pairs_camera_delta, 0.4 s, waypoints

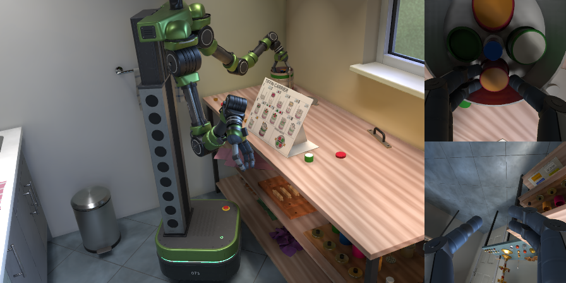R 121 87 1452, 31 95 -1, 48 -14 86, 36, tips 0 -27 145, 12 26 147, -12 26 147. L 450 -443 2629, 7 89 45, 90 13 -41, 36, tips 0 27 145, 12 -26 146, -12 -26 146. Base. Camera 1762, -9 -89 -45

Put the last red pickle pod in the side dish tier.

R: position x=+39 y=-12 z=+46 rotation rx=+2.0 ry=-9.5 rz=-2.7 grip=+1 thumb thumb_x=+0 thumb_y=+0 thumb_z=+0 index index_x=+0 index_y=+0 index_z=+0 middle middle_x=+0 middle_y=+0 middle_z=+0 | L: position x=-10 y=-35 z=-18 rotation rx=-0.1 ry=+0.3 rz=-0.8 grip=+3 thumb thumb_x=+0 thumb_y=+1 thumb_z=+0 index index_x=+0 index_y=-2 index_z=+0 middle middle_x=+0 middle_y=-3 middle_z=+0 | base forward=+0 left=+0 turn_left=+0.1
